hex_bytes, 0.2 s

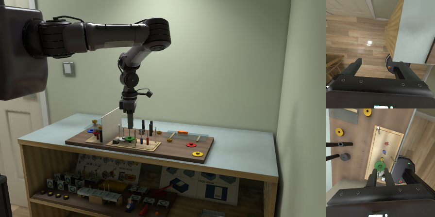R -146 387 1176, 0 100 1, 2 1 -100, 21. L -800 207 1456, 0 100 0, 95 0 -32, 110. Base. Camera 497, 0 25 97, 100 0 0

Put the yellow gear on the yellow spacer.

9D58D0767800800800C3A7FF7FA802800800800000800800800
